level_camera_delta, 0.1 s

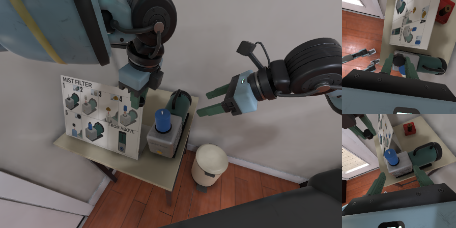R 103 237 272, -66 67 34, 47 1 88, 76. L -92 230 277, -28 95 12, 36 -1 93, 30. Base. Head -12 46. Camera 1305, 0 72 69, 100 0 0

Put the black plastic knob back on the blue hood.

R536485493500495501500 L537498514492507487490 B500500500 E500499
